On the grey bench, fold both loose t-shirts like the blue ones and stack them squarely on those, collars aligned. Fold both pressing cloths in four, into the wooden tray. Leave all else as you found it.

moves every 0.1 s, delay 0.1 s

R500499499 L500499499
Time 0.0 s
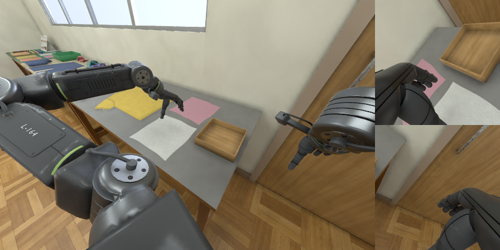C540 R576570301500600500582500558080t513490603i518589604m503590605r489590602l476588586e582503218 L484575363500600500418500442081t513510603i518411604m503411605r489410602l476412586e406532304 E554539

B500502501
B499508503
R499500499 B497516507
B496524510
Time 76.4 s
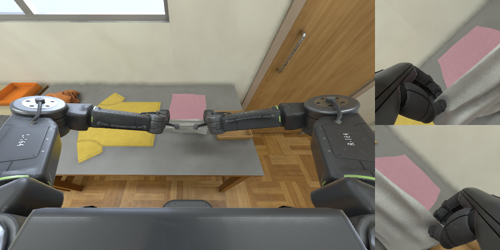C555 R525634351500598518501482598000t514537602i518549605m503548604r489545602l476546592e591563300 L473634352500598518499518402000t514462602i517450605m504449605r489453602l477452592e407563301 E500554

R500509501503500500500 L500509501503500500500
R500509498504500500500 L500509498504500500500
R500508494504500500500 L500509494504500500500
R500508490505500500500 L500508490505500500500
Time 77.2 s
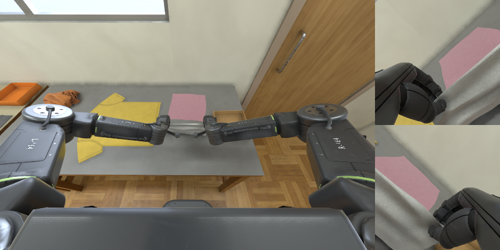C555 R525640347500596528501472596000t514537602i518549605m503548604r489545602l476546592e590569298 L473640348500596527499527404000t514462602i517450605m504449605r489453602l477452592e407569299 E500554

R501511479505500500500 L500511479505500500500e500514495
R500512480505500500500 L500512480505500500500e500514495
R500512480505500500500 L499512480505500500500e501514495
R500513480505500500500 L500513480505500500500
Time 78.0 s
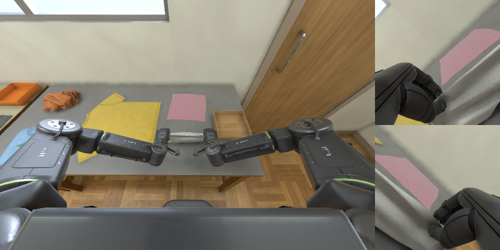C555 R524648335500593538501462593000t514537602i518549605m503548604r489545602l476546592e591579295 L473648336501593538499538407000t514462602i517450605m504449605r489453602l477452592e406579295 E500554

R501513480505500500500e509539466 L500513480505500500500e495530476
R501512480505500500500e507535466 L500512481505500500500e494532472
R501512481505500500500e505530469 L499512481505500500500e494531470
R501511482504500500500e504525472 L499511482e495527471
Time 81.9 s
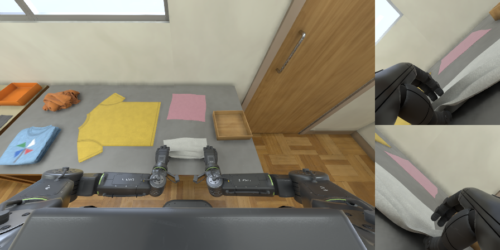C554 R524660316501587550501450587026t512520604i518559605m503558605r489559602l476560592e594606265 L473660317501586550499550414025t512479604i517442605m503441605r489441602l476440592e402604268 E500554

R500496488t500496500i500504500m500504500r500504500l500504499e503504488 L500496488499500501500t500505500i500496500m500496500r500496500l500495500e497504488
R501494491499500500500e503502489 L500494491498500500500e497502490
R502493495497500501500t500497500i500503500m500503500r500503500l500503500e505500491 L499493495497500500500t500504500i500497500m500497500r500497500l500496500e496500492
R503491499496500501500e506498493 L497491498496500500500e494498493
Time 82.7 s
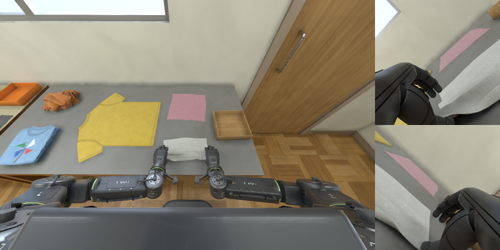C554 R526655313500590544501456590041t512513604i518566605m503566605r489567602l477568592e599606258 L471655313501590544499544410041t512488604i517434605m503434605r489433602l476431592e398604262 E500554

R511483501494500500500t501497500i500503500m500503500r500503500l500503500e511495488 L489483501495500500500t500503500i500497500m500497500r500497500l500498500e488494488
R512482501495500500500e511495488 L488482501495500500500l500498500e488494487
R513482501495500500500t500498500i500503500m500502500r500502500l500502500e511494488 L487482502495500500500t500503500i500498500m500497500r500497500l500497500e488493487
R513481502496500500500t500498500e510494488 L487481502496500500500e489493488
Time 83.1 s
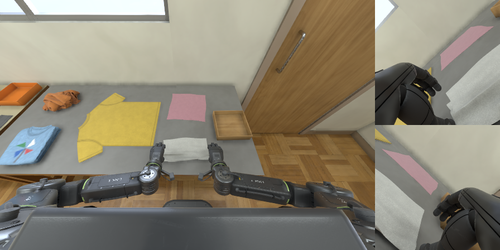C554 R529650313500592539501461592046t513510604i518569605m503569605r489570602l477571592e601605255 L468650314501592539499539408047t512490604i517431605m503431605r489431602l477429592e395602259 E500554

R511485502496500500500e508495490 L489484502497500500500m500499500e491494490
R506490501
hold
hold
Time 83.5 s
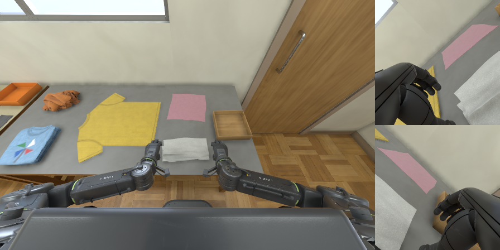C554 R533646314500594534501466594049t513508604i518571605m503570605r489570602l477573592e604603252 L464645315501594534499534406050t512492604i517430605m503429605r489429602l477427592e392600256 E500554

hold
hold
R498500499500498499500i500499500 L499499501499502501500t501499500r500501500l500501500
R495499499499495499500t500501500l500499500 L497499503498505501500i500501500
R492499499497492499500 L496499506497508502500i500500501m500501500
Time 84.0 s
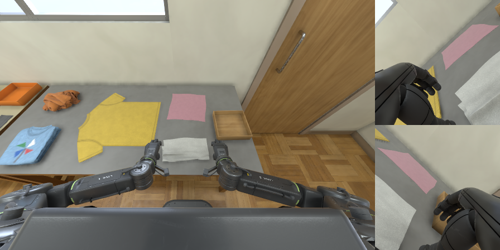C554 R532645314500594534499466594049t513508604i518570605m503570605r489570602l477572592e604603252 L464645315501594534497534406050t513492604i517430605m503429605r489429602l477428592e391599256 E500554

R489499499496491499500r500499500 L495499507497511502500i500501500m500500501r500501500l500501500
R487499499496490499500i500499500m500499500 L495500508496512502500t500499500m500501500
R485500499495489499500m501500500l500499500 L495499508496513503500i500499500r500501500l500501500
R483500499495487499500t500505500i500497500m500499500 L495500509495515503500t500494500i500502500m500502500
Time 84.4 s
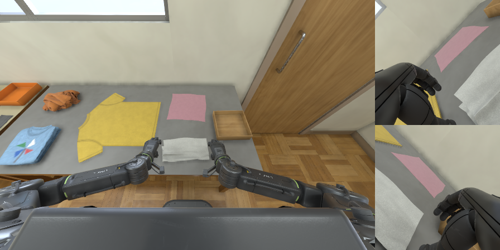C554 R528645314498596529488471595048t513509604i518569605m503570605r489570602l477571592e604602254 L462645318502596529484529406048t513491604i517431605m503430605r489430602l477429592e387594258 E500554

R482500498494486498500t500502500i500498500m500498500r500499500l500499500 L495499510495516503500t500498500i500501500m500502500r500502500l500501500
R480500498494485498500t500504500i500498500 L495500510494517503500t500496500i500503500m500501500r500501500
R478500497493484498500t500501500m500498500r500498500l500499500 L495500510493518504500t500501500i500501500m500502500r500502500l500501500
R476500498493483498500t499500500l500499500 L495501509493519504500m500501500
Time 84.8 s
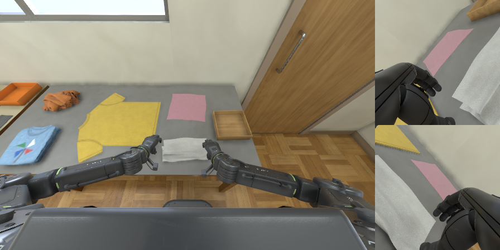C554 R522646313496597522472478593042t513512605i518567605m503568605r489569602l477570592e603602259 L461646321503597522465522409043t513488604i517433605m503432605r489432602l477430592e384588260 E500554

R475500497493483498500t499500500i500499500m500498500r500498500l500498500 L496501509493519504500t499500500i500501500m500502500r500502500l500501500
R474500497493482498500t500501500 L496501509493519504500l500501500
R473501497493482498500i500498500m500498500r500498500l500498500e488496525 L496501509493520504500m500501500l500502500
R472501497493483498500t501505500i500498500m500499500e485497527 L497501508493520503500t501495500i500503500m500501500r500501500
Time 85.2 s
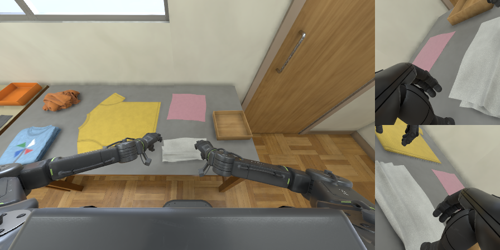C554 R513646312495599513453486587040t512513605i518566605m503566605r489567602l477568592e600601266 L460647324502599514445512418042t512488604i517434605m503434605r489433602l477431592e383582265 E500554

R470501497493484497500t500502500i500498500m500498500r500498500l500498500 L498501508493521503500t500498500i500502500m500502500r500502500
R468501496494486497500t500504500i500498500 L498501507493520504500t501496500i500502500l500501500
R466502495494487496500t499500500m500498500r500498500 L499501505493520504500t500501500l500502500e504479524
R464503494495488496500t500504500i500498500m500499500l500499500 L499502504493520504500t500501500
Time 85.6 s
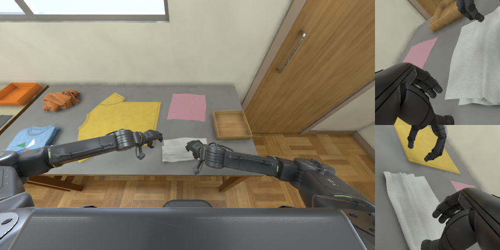C555 R504647311497600506440493580035t513516605i518564605m503564605r489565602l477566592e595601272 L459647326500600506429505430037t513485605i517436605m503435605r489435602l477433592e383577269 E500554

R464503493495488496500t501500500m500498500r500498500l500498500 L500502503493520504500t500501500r500501500
R464504493496488496500t501500500m500499500 L500503502494519504500t500495500i500502500m500501500l500501500
R465505494496489496500i500499500m500498500r500498500l500498500 L501504501495519505500t500498500m500502500r500502500l500501500
R467506495496489496500m500499500 L502506500496518505500t500496500i500502500l500501500
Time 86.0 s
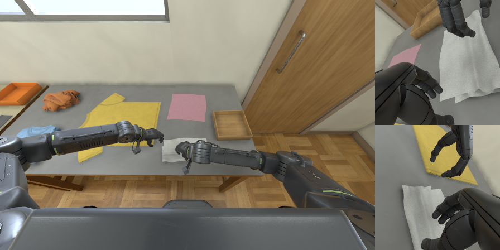C555 R492648309501600500429501571033t513517605i518562605m503562605r489563602l477564592e585603279 L459649327496600499415496448035t513484605i517437605m503436605r489436602l477434592e385572277 E500554

R470506495496490496500m500501500l500499500 L503509499497518506500t500500499m500502500r500502500l500502500
R474506496497491497500t500505499i500497500m500499500 L503511499497517505500t500501500
R478506497497492497500t499500500i500499500m500500501e476497513 L504513499498515505500t500501500m500499500
R482508498498493498500t500505500i500498500m500498500 L504513499498514505500t500495500i500502500m500501500r500501500
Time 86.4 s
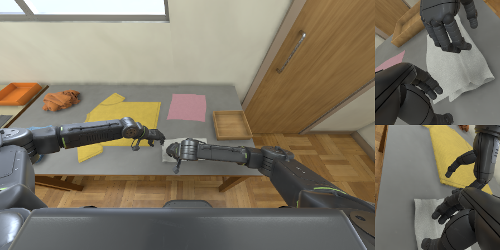C555 R483651308506600496422507562030t513519604i518561605m503562605r489562602l477563592e574604285 L459652327490599497406489466032t513483604i517438605m503438605r489438602l477436592e389571282 E500554

R485509499t500499500i500501500m500499500 L504513499499513505500t500499500i500501500l500501500
R489511499499498499500t500499500 L503511499499511504500t500497500i500502500
R492511499i500501500 L503509499499509503500t500502500i501500500
R495508499 Lt500501500
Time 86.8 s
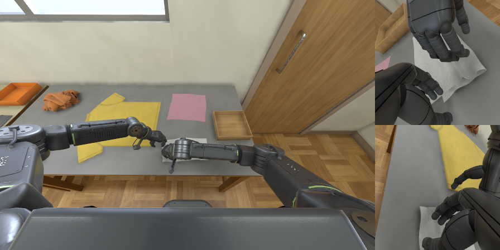C555 R477654308509599494419510558030t513519604i518561605m503561605r489562602l477563592e568604287 L460656327485599497403484480029t513481604i517440605m503439605r489438602l477437592e392572286 E500554

R498504499 Li500499500
R500501499 L501500499
hold
hold
hold
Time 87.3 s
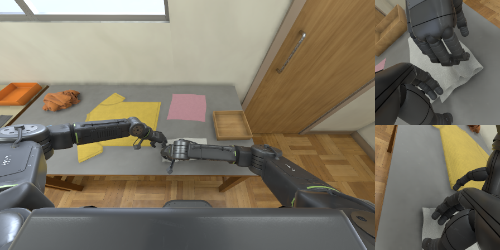C555 R477656308509599494419511558030t513518604i518561605m503561605r489562602l477563592e566605287 L460657327483599497403483483030t513482604i518439605m503439605r489439602l477437592e394573287 E500554

hold
L502499499
R502499499
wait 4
R499500502 L500501498
R498501504 L499502497
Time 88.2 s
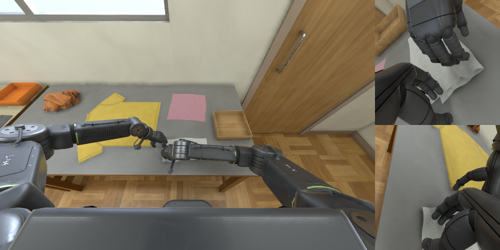C555 R477656308509599494419511558030t513518604i518561605m503561605r489562602l477563592e567605287 L460657327483599497403483484030t513482604i518439605m503439605r489439602l477437592e394573287 E500554

R497502506 L498503496
R497503506 L498503496
R497504507 L498504496
R497505506 L499505496
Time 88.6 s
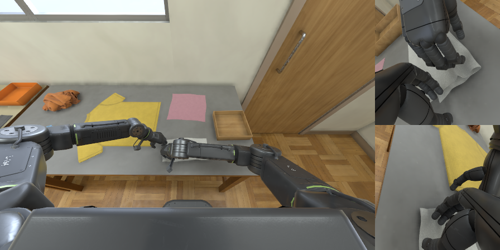C555 R476657310509599494419511558030t513518604i518561605m503561605r489562602l477563592e565605287 L460658326483599497403483483030t513482604i518439605m503439605r489439602l477437592e394574286 E500554

R498506504 L499505497
R499506502 L500505497
R500507501 L501505498
R501507500 L501505498
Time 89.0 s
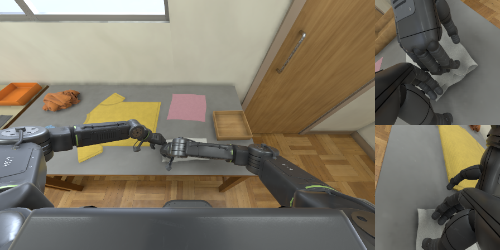C555 R475659311509599494419511558030t513518604i518561605m503561605r489561602l477563592e564605287 L459660325483599497403483483030t513482604i517439605m503439605r489439602l477437592e394575286 E500554

R501507500r500501500 L502505498i501500500
R501506499 L502504498
R500504499
hold
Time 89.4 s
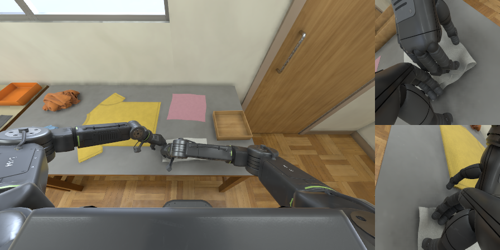C555 R475661311509599494419510558030t513518604i518561605m503561605r490560602l477563592e564606286 L459662325483599497403483483030t513482604i517440605m503439605r489439602l477437592e394575286 E500554

R500501500r500502500
hold
R501500500500499500500
Rr500503500 L501500498500501501500
Li501498500
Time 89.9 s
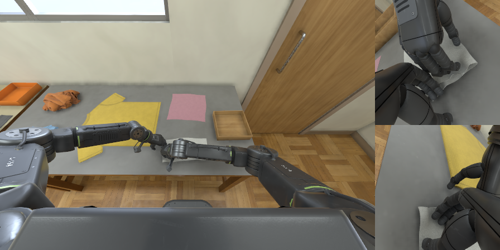C555 R475662312508599495419510558030t513518604i518561605m503561605r490560602l477563592e564606286 L459662325484599497403483483029t513482604i517440605m503440605r489439602l477437592e394576286 E500554

hold
Rr499503500 Li501498501
R500500499 Li501498501
R500500497 Lm500499501
R500500496r499503500
R500499494 Li501497500m500500501
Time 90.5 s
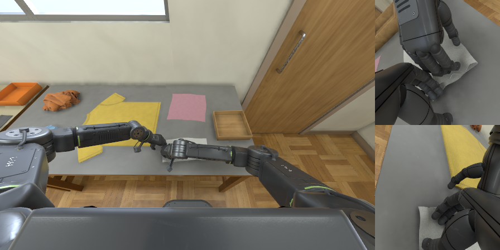C555 R475662311508600495419510558030t513518604i518561605m503561605r490561602l477563592e564606286 L459662325483599497403483483029t513482604i518440605m503439605r489439602l477437592e394575286 E500554

R500499493 Lm500499500
R501499492 Lm500499500
R501500491r500499500 Lm500499500
R501500491r501498500
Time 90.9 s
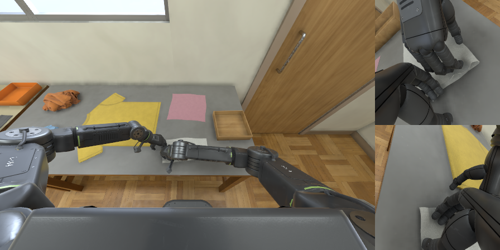C555 R475662310509599494419510558030t513518604i518561605m503561605r489564602l477563592e564606286 L459662325483599497403483484030t513482604i518439605m503440605r489439602l477437592e394575286 E500554

R501500491
R501499492 Li500498501
R501499493r500499500
R501500493
